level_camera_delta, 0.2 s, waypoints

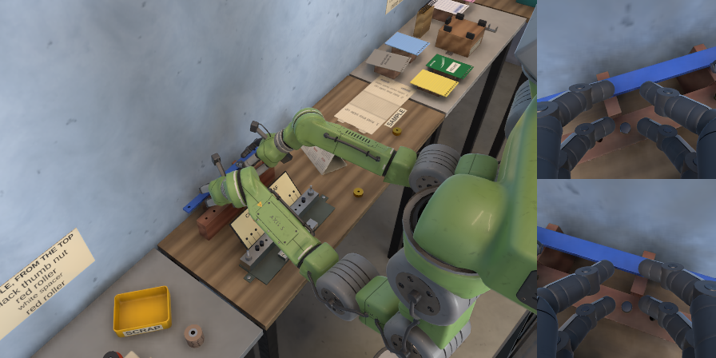R -107 960 934, -67 71 23, 33 0 94, 20, tips 18 -18 147, 18 18 147, -18 19 147, -18 -19 147. L -181 961 843, -36 71 61, 86 0 52, 20, tips 18 18 146, 18 -18 146, -18 -18 146, -18 18 146. Base. Camera 1078, -4 74 67, 100 5 0

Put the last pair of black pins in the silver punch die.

R500511500500500500496t500504500i500497500m500497500r500504500 L500510500500500500497t500497500i500502500m500502500r500498500 B500500500
